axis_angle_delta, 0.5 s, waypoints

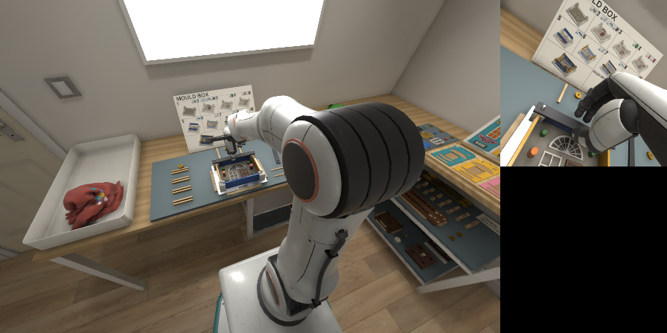R 616 5 99, 5 1 -100, 99 -10 4, 21, tips 21 45 177, 34 87 178, 9 88 178, -14 57 94, -30 56 85. Base. Camera 16 130 669, 64 -23 -74, -34 -94 0

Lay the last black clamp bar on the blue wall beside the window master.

position: 0.4 -3.2 2.4; rotation: 0.00 0.06 1.00 10.2; gripper: 1.4; thumb: 0.1 0.7 -0.2; index: 0.0 -0.3 0.0; middle: 0.0 -0.4 -0.1; ring: 0.0 0.0 -0.1; little: 0.0 0.0 -0.2
base: 0.0 0.0 0.0
